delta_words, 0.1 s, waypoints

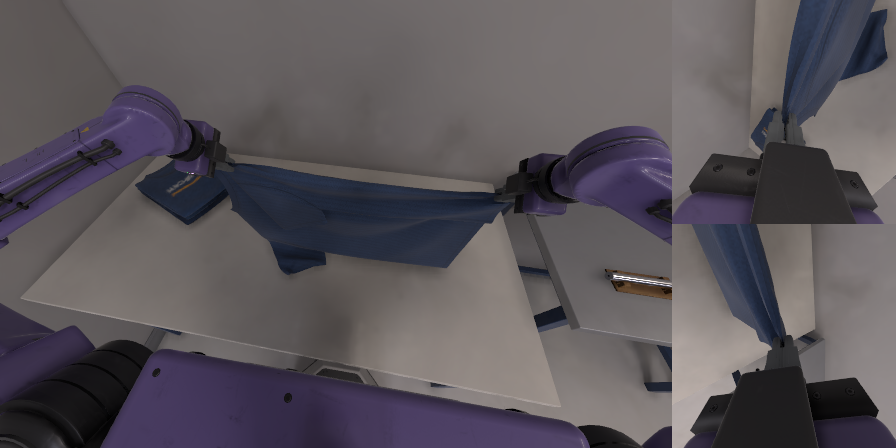R 353 359 332, 9 83 56, 13 -56 82, 4. L -257 360 430, 9 83 55, -14 56 -82, 7. Base. Head 9 54. Camera 1538, 0 81 58, 100 0 0

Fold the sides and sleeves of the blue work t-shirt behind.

R right 9 down 21 away 30 tipaway 0 close 2 L right 8 down 21 away 30 tipaway 0 open 1 B500500500 E500499
